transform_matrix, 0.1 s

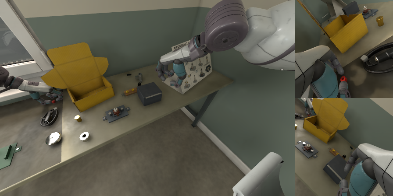R 540 -288 203, 1 0 -100, 97 25 1, 13, tips 24 35 133, 26 82 135, 9 54 92. L 910 273 1, 0 -6 -100, -1 100 -6, 11, tips 24 -36 133, 26 -80 135, 9 -54 93. Base. Camera 250 -37 483, 63 -32 -71, -46 -89 0
right matrix: -0.252 0.968 0.005 0.540 0.968 0.252 0.001 -0.288 0.000 0.005 -1.000 0.203; gripper: 0.013; thumb: 0.024 0.035 0.133; index: 0.026 0.082 0.135; middle: 0.009 0.054 0.092
left matrix: -1.000 -0.010 0.001 0.910 -0.010 0.998 -0.058 0.273 0.000 -0.058 -0.998 0.001; gripper: 0.011; thumb: 0.024 -0.036 0.133; index: 0.026 -0.080 0.135; middle: 0.009 -0.054 0.093
base: 0.000 0.000 0.000

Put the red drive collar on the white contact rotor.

right thumb: 0.024 0.034 0.133; index: 0.025 0.082 0.135
left matrix: -1.000 -0.010 0.003 0.909 -0.010 0.998 -0.059 0.273 -0.002 -0.059 -0.998 -0.002; index: 0.025 -0.080 0.135
